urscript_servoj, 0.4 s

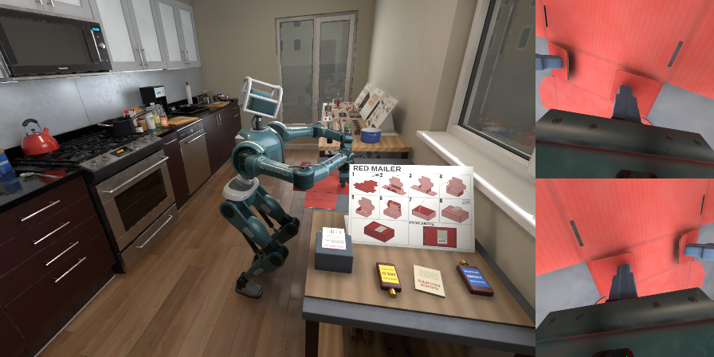R joints 87 24 -86 87 98 -74 56, 490 -2 29, -2 36 -93, -10 93 36, 0. L joints 85 46 -84 98 99 -76 56, 486 143 28, 3 -35 -93, -8 93 -35, 0. Torso joints 251. Base. Camera 525 -1271 648, -31 85 -42, 95 32 -6
servoj([1.5114, 0.4173, -1.4955, 1.5256, 1.7035, -1.2960, 0.9804]) # right
rq_move(255) # right
servoj([1.4832, 0.8067, -1.4606, 1.7117, 1.7248, -1.3267, 0.9696]) # left
rq_move(255) # left
set_torso([0.251])
set_base([0.000, 0.000, 0.0000])

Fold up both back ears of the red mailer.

servoj([1.6816, 0.4113, -1.5083, 1.5372, 1.7493, -1.5081, 0.9776]) # right
rq_move(220) # right
servoj([1.6554, 0.7927, -1.4722, 1.6923, 1.7584, -1.5723, 0.9532]) # left
rq_move(220) # left
set_torso([0.253])
